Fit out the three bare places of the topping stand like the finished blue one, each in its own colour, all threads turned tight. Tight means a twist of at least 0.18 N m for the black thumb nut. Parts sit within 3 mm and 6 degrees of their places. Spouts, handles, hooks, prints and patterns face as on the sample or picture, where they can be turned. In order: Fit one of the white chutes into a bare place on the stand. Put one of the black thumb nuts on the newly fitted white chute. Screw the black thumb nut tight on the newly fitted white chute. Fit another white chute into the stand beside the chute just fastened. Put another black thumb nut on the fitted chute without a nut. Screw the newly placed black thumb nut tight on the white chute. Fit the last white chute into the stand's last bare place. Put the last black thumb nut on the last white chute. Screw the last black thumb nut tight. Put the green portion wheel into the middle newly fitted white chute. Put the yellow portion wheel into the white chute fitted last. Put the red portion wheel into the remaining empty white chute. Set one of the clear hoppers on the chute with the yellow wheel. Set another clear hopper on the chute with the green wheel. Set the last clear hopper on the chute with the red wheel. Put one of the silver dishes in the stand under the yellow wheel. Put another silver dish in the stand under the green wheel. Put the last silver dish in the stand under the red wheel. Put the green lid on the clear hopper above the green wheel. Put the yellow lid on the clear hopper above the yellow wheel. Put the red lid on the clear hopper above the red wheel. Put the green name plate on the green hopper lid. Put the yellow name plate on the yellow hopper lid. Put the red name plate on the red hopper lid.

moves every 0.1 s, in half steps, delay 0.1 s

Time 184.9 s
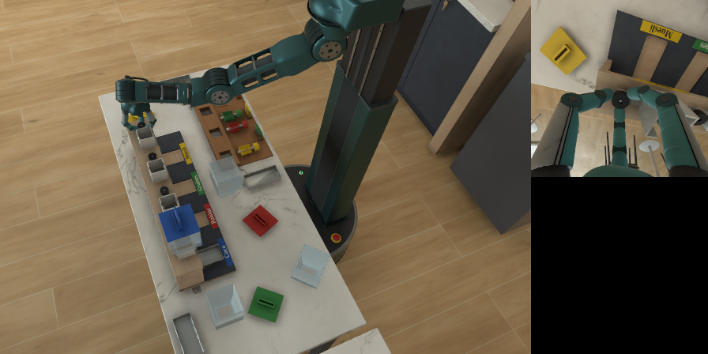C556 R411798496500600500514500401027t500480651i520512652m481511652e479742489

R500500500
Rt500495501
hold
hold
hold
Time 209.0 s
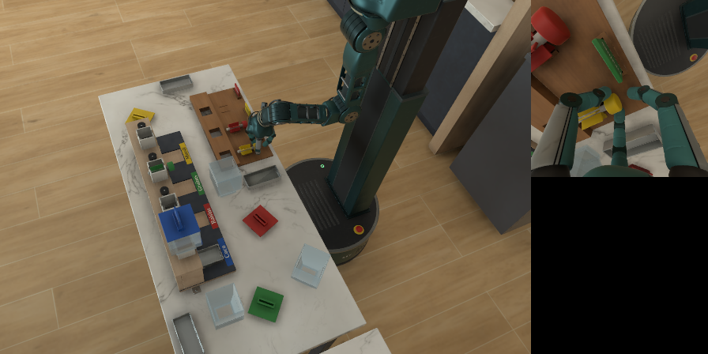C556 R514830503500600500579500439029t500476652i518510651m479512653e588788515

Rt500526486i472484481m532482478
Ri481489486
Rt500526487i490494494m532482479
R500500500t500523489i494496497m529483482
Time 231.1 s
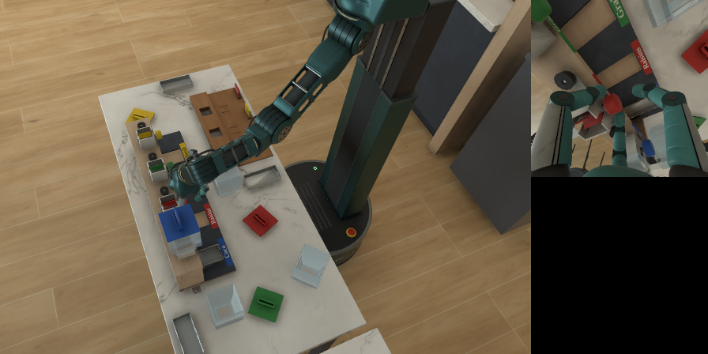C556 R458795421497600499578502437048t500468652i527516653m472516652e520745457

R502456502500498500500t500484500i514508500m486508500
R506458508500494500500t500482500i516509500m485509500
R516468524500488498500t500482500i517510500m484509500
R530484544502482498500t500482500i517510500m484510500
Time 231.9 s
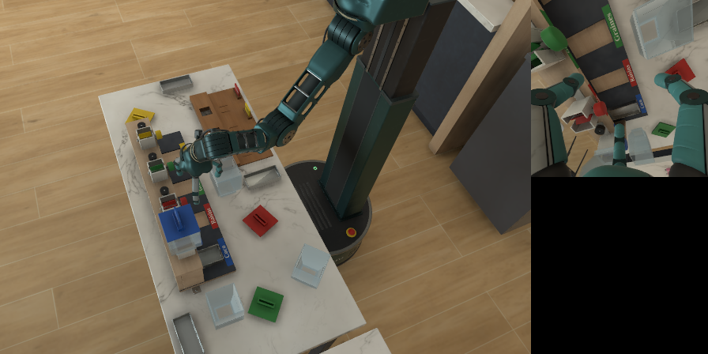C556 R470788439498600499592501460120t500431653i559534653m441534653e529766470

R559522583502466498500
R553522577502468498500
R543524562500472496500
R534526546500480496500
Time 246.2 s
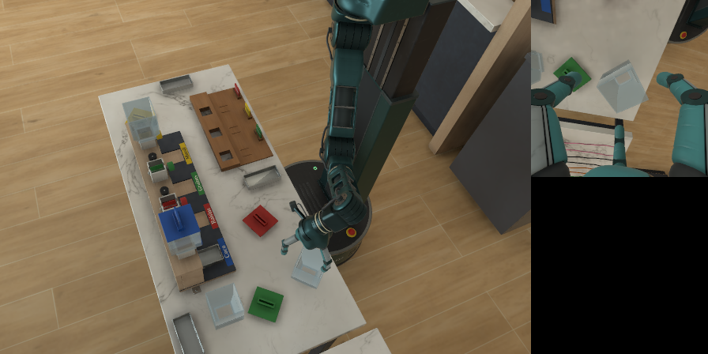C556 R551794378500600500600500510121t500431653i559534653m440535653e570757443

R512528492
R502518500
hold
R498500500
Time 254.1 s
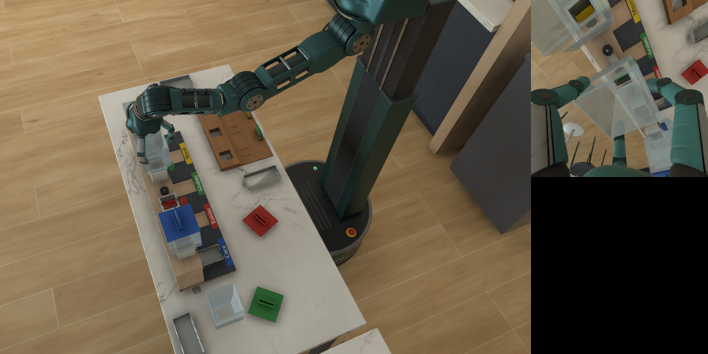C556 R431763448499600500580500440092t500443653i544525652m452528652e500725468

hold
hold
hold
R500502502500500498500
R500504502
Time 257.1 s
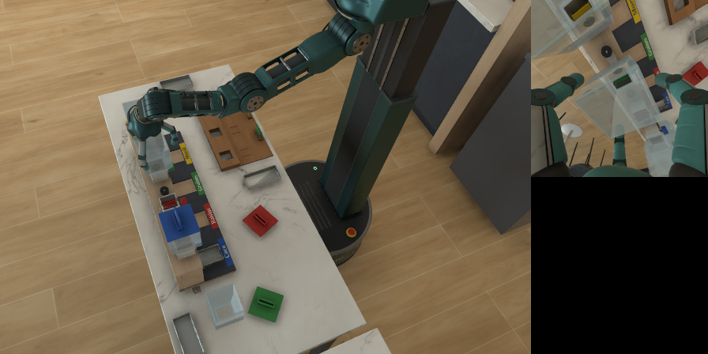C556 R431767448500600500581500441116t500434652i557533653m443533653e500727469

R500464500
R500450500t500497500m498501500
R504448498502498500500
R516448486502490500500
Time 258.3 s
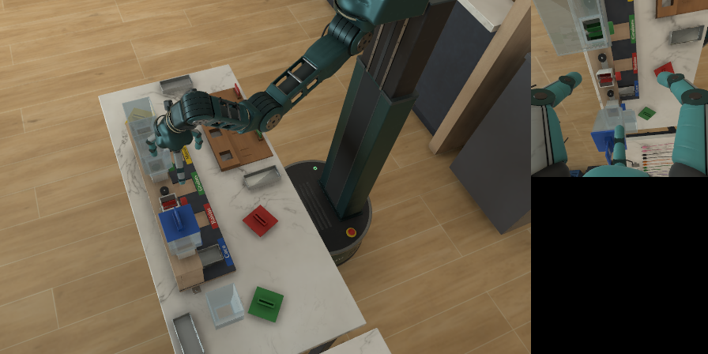C556 R461750421500600500598500482122t500431653i560535653m440535653e514733454

R579504427500468498500
R581506427500468498500
R581506427500468500500
R579512429498468500500
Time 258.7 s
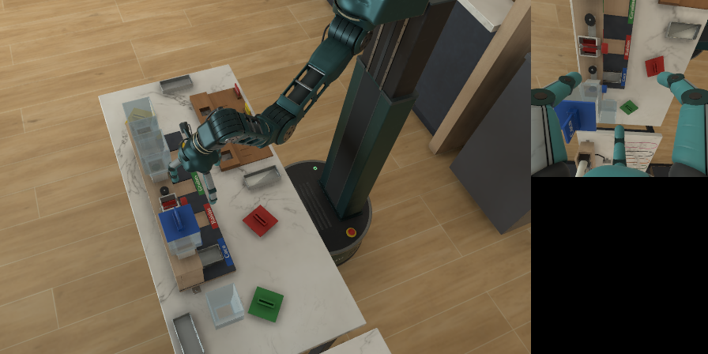C556 R478751405500600501600500506122t500431653i560535653m440535653e524736447

R577520429498468498500
R577528431500468498500
R575534433500468500500
R571540437498470500500
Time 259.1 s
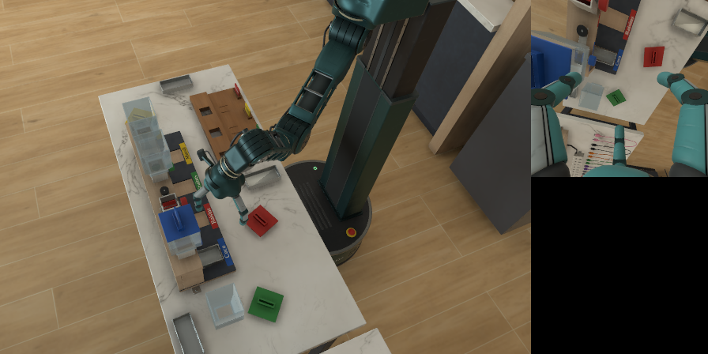C556 R494757390500600501596500529122t500431653i560535653m440535653e534740441

R565544441498472500500
R561556445500470500500
R559566447500468498500
R559572447498468498500
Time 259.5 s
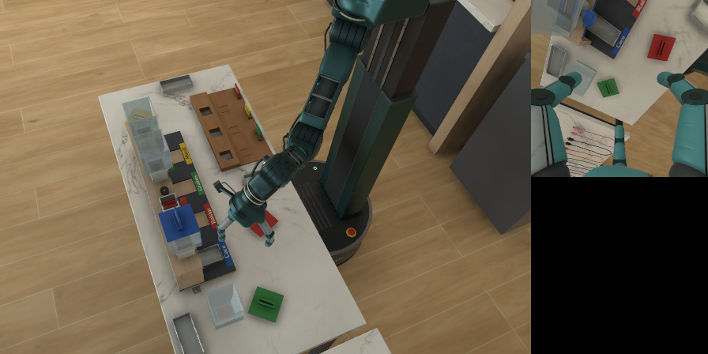C556 R507770379501600501587499550122t500431653i560535653m440535653e543744440

R559576449498468500500
R557578449498468500500
R554576451498468500500
R552574453498470500500
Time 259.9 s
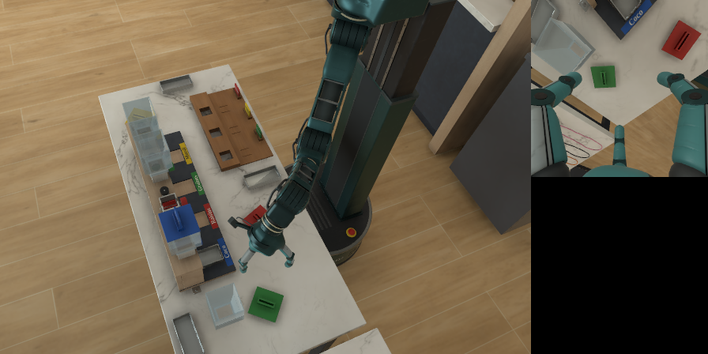C556 R519786368500600501572499569122t500431653i560535653m440535653e550748440

R546570458498472500500
R536554466498478500500
R524536476498486500500
R514518488498492500500
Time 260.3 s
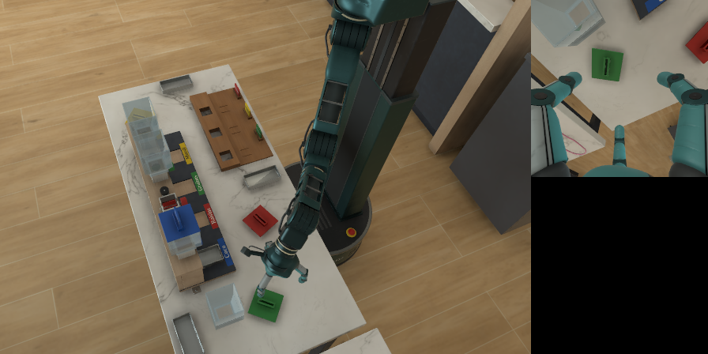C556 R527797361500600501562499579122t500431653i560535653m440535653e554747438

hold
hold
hold
hold
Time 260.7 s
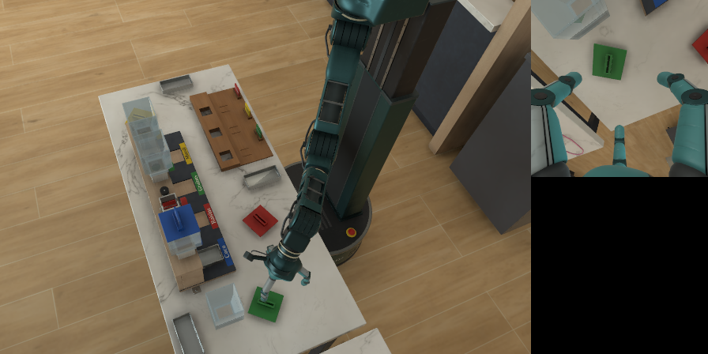C556 R527797361500600500561500579122t500431653i560535653m440535653e554748438

hold
B504500500
B515500500
B530500500
B544500500
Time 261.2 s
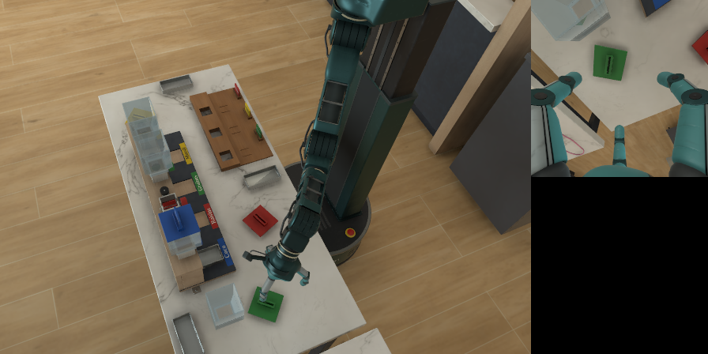C556 R522796359500600500561501579122t500431653i560535653m440535653e548748436

B553500500
B557500500
B555500500
B548500501
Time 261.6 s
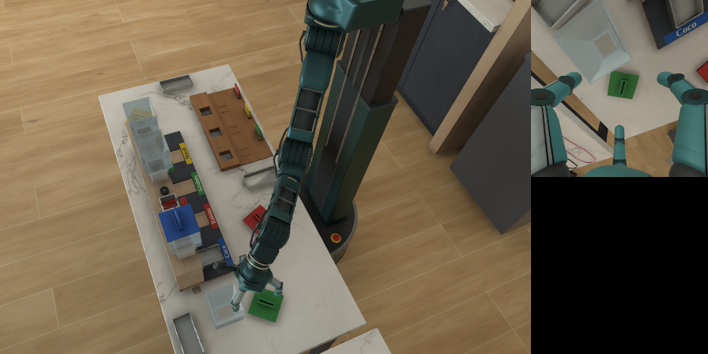C556 R502798351501600500561500579122t500431653i560535653m440535653e527748427

B538500501
B523500500
hold
hold
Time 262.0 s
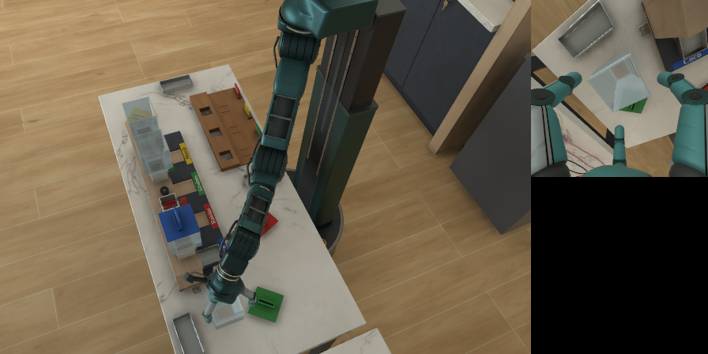C556 R489798345501600500561499579122t500431653i560535653m440535653e517748423

hold
hold
hold
hold
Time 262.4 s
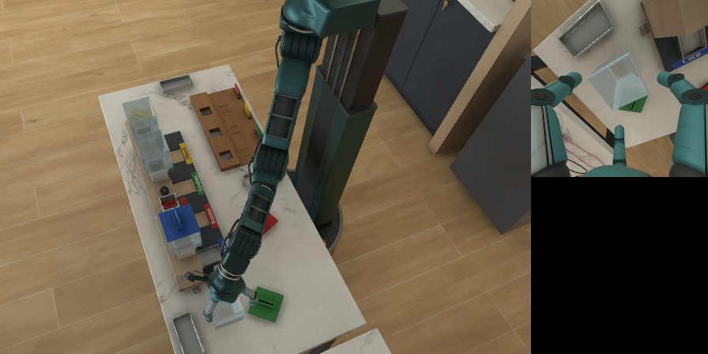C556 R490797346500600500561500579122t500431653i560535653m440535653e517748423

hold
hold
R502502502
R500506502
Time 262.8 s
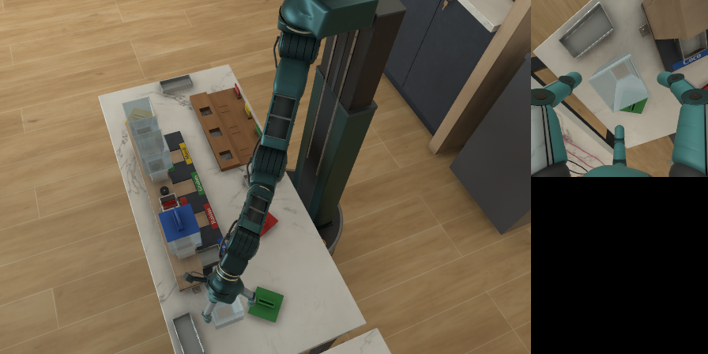C556 R490797346500600500561500579122t500431653i560535653m440535653e517748423

hold
hold
R500500500
hold
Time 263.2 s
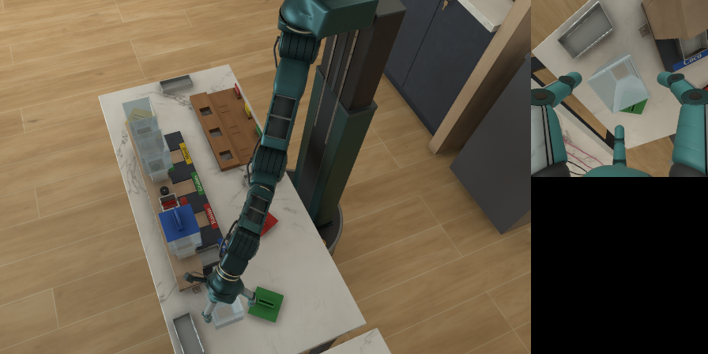C556 R490798346500600500561500579122t500431653i560535653m440535653e517748424

R500504500
R498522498500500502500
R496540498
R498550498
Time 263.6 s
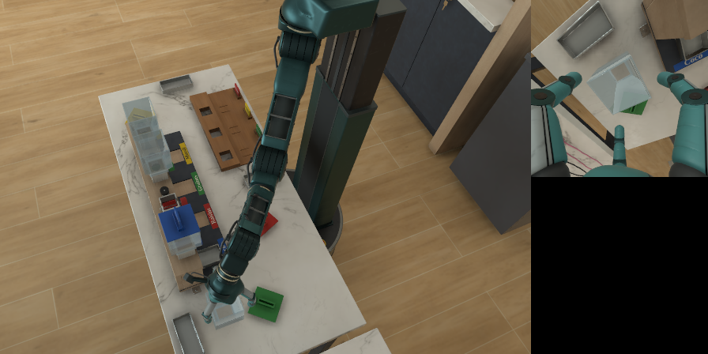C556 R490801346500600500561500579122t500431653i560535653m440535653e517748424

R498548500
R500538500
R500526500
R500512500
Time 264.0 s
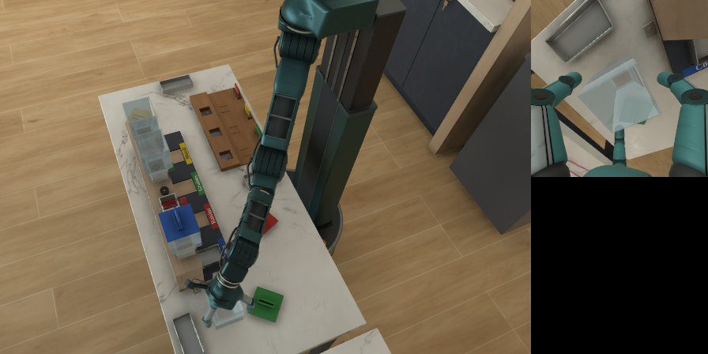C556 R489810346499600500561500579122t500431653i560535653m440535653e517748423

hold
R500500500
hold
Rt500505500i498499500m502499500
Rt500507500i496498500m504498500
hold
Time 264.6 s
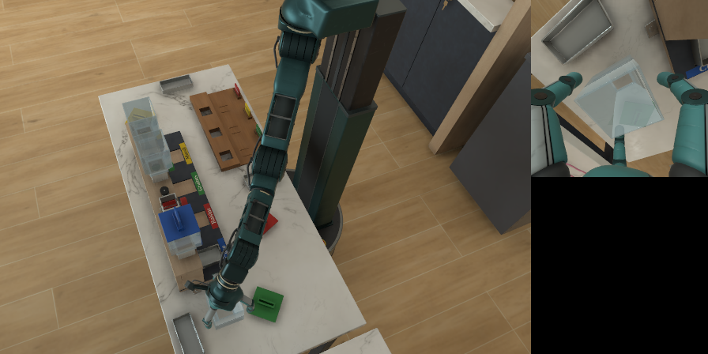C556 R489811346499600500561500579115t500436653i558533653m442533653e517748423

Rt500502500i496498500m504498500
Ri496498500m504498500
Rt500501500i496498500m504498500
Rt500502500i496498500m504498500
Rt500503500i496498500m504498500
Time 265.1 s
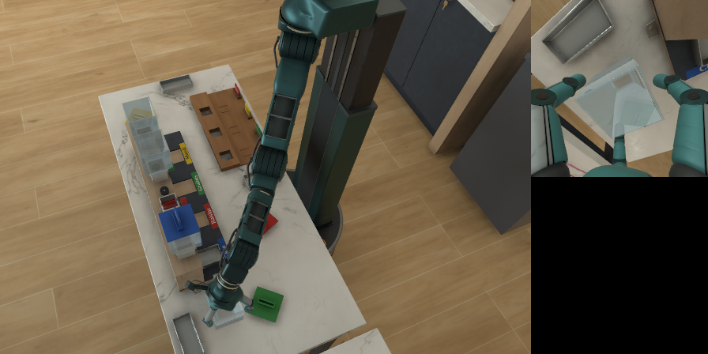C556 R489811346499600500561500579107t500438653i553531653m447531653e517748423

Rt500503500i496498500m504498500
Rt500503500i496498500m504498500
Rt500503500i496498500m504498500
Rt500503500i496498500m504498500
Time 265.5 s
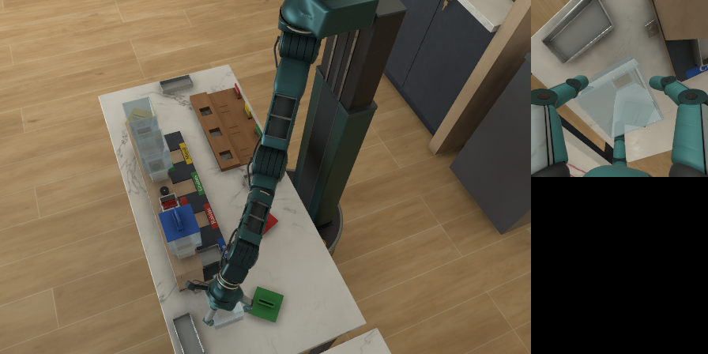C556 R489811346499600500561500579099t500441653i549528653m450529652e517748423

Rt500499500i496498500m499500500
Ri496498500
Rt500502500m504498500
Rt500510500i489494499m513493499
Rt500516499i482490497m520488498
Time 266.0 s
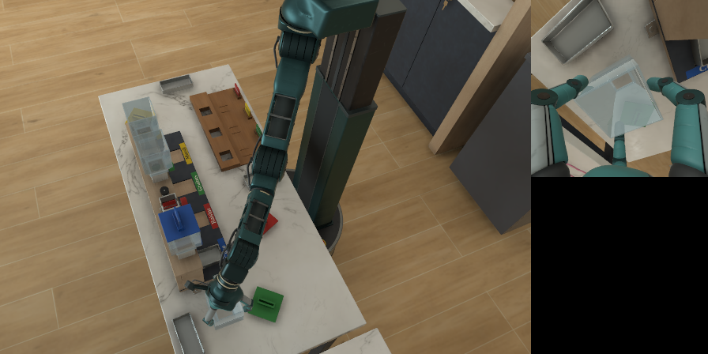C556 R489811346499600500561500579092t500443653i544525652m452528652e517748423

Rt500518499i480488496m522487497
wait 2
R500488500
R500474500
R500460500
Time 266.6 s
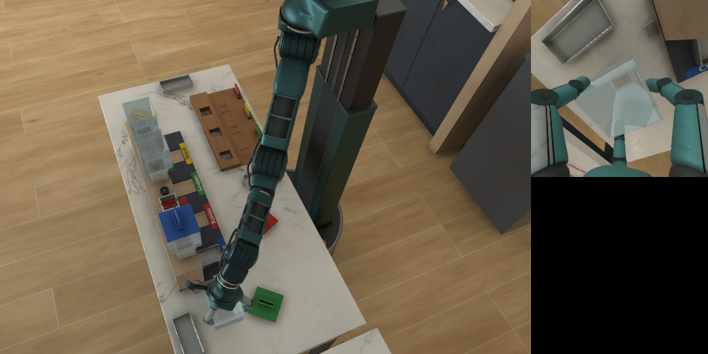C556 R489810346499600500561500579092t500443653i544525652m452528652e517748424

R500452500
R500456500
R500466500
R500482502
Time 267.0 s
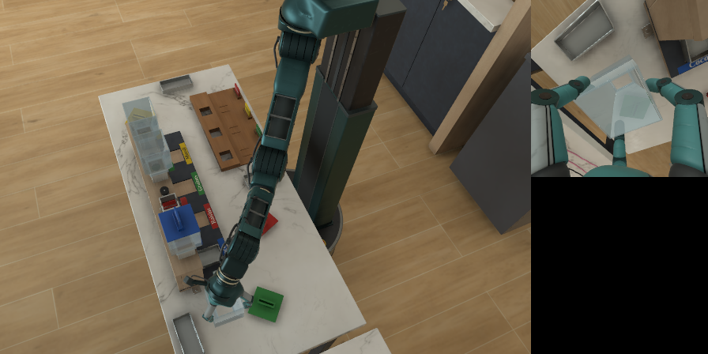C556 R489801346499600500561500579092t500443653i544525652m452528652e517748423

hold
hold
R500500500
B499500500
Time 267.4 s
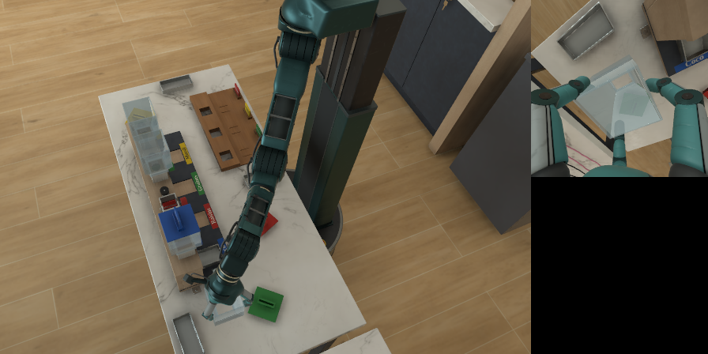C556 R489800346499600500561500579092t500443653i544525652m452528652e517748423

B491500500
B476500500
B460500500
B450500500
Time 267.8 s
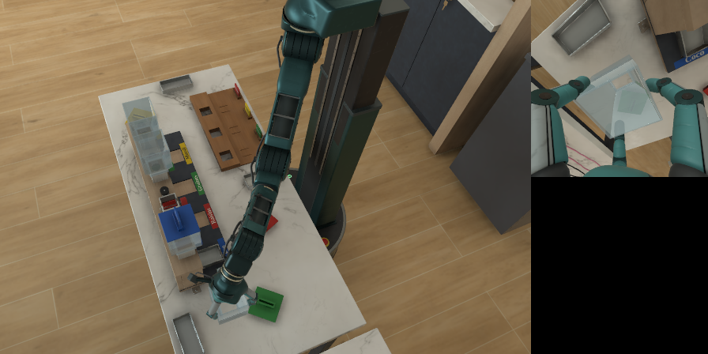C556 R496801349500600500561500579092t500443653i544525652m452528652e525748427

B447500500
B452500500
B464500500
B481500500
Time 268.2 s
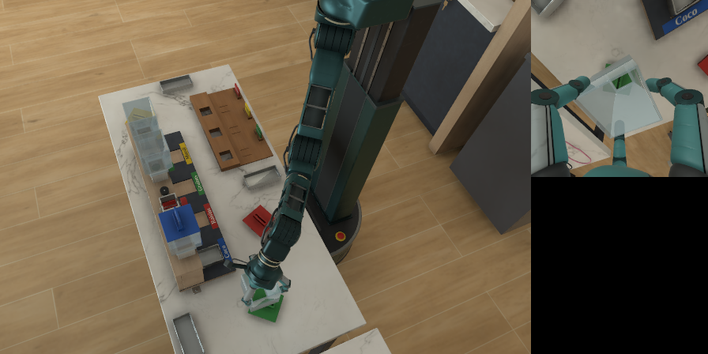C556 R518799357499600500561501579092t500443653i544525652m452528652e544748434

hold
hold
hold
hold
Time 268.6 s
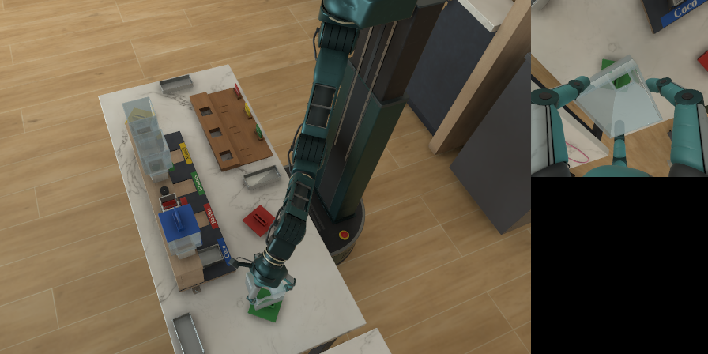C556 R517800357500600500561500579092t500443653i544525652m452528652e545748435

hold
R500490518500504500500
R494484538500506500500
R487476564500510500500
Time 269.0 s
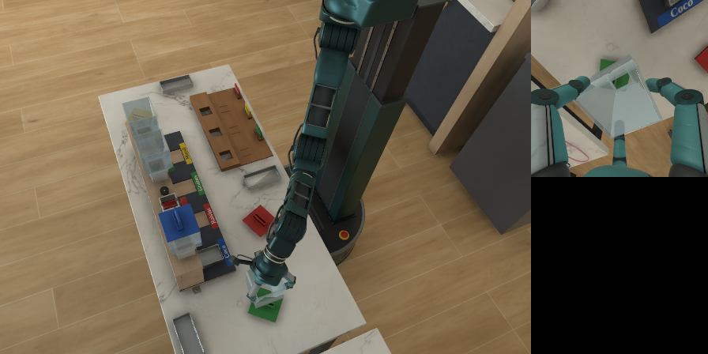C556 R517798362499600500564501577092t500443653i544525652m452528652e545752438

R485468584500516500500
R485460598498518502500
R485458600494518502500
R481458600494518502500
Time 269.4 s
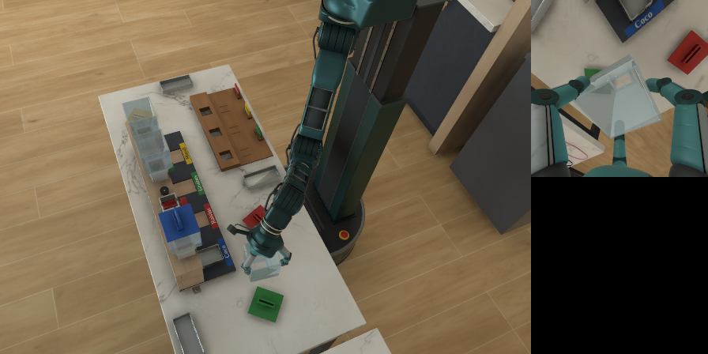C556 R514790380498600497572504569092t500443653i544525652m452528652e545765449

R475458600494518502500
R469456596496518502500
R465454594498518502500
R457452590498518502500
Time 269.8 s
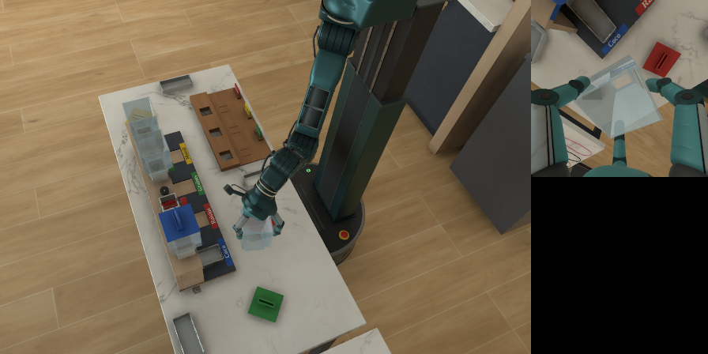C556 R507780403496600492581508558092t500443653i544525652m452528652e543771458

R447450581498518502500
R435450569500520502500
R423448557502522502500
R414450537502522500500
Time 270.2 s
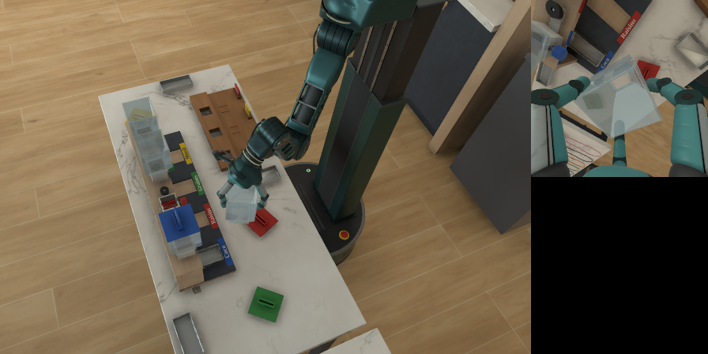C556 R495771415493599492588510547092t500443653i544525652m452528652e534769460

R406454519502524500500
R404458505500528500500
R408462497500536498500
R416466495502546496500
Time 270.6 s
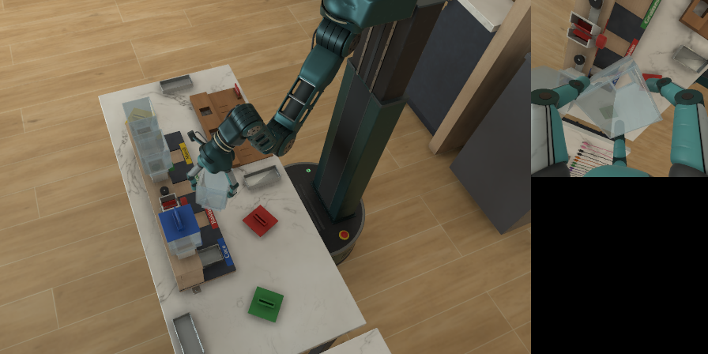C556 R472761418494600494597507523092t500443653i544525652m452528652e521759456

R424468493504556494500
R428470493506560492500
R428472495506560492500
R430476495504556494500
